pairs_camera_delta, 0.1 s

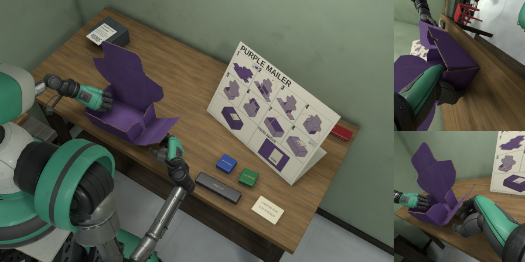R -142 47 1428, -72 -5 69, 43 -82 39, 20, tips 15 30 125, 21 65 125, 4 64 125, -12 65 122, -28 66 109. L -345 -97 1589, 33 4 94, -82 -48 30, 4, tips 15 -39 123, 21 -58 124, 4 -57 124, -12 -56 120, -27 -56 109. Base. Camera 2103, 0 -54 -84

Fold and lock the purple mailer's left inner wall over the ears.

R: position x=-18 y=-11 z=-4 rotation rx=+3.5 ry=+2.0 rz=-9.1 grip=+7 thumb thumb_x=+0 thumb_y=-3 thumb_z=+0 index index_x=+1 index_y=+5 index_z=+0 middle middle_x=+0 middle_y=+2 middle_z=+0 ring ring_x=+0 ring_y=+2 ring_z=+0 little little_x=+0 little_y=+3 little_z=+0 | L: position x=+1 y=+5 z=+5 rotation rx=+0.7 ry=-1.5 rz=+1.3 grip=-4 thumb thumb_x=+4 thumb_y=-27 thumb_z=-12 index index_x=-1 index_y=+12 index_z=-4 middle middle_x=+0 middle_y=+5 middle_z=-2 ring ring_x=+0 ring_y=+0 ring_z=+0 little little_x=+0 little_y=+0 little_z=+0
